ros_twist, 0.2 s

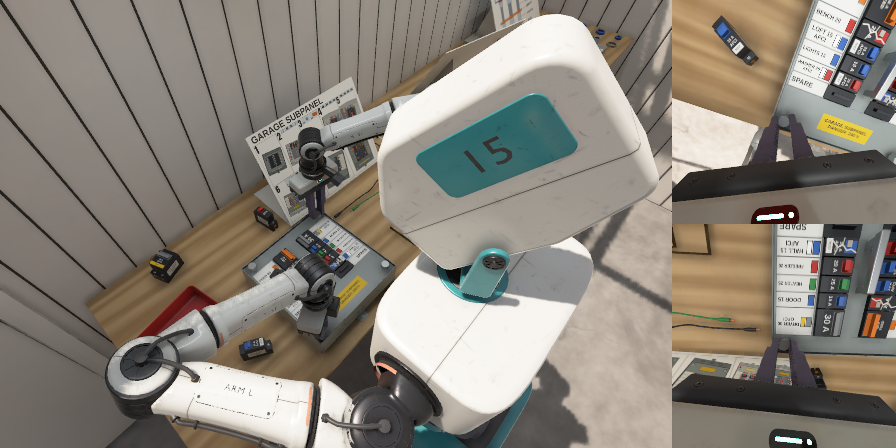R 547 -121 88, 1 0 -100, 11 99 0, 20. L 287 122 87, 0 0 -100, 48 -88 0, 20. Base. Camera 20 335 946, 42 -43 -80, -73 -69 -1

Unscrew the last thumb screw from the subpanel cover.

right_twist: {linear: {x: 0.001, y: 0.004, z: 0.000}, angular: {x: 0.01, y: 0.00, z: 2.25}}
right_gripper: {position: 0.010}
left_twist: {linear: {x: 0.000, y: 0.000, z: 0.000}, angular: {x: 0.00, y: -0.01, z: 2.24}}
left_gripper: {position: 0.010}
cmd_vel: {linear: {x: 0.000, y: 0.000}, angular: {z: 0.00}}
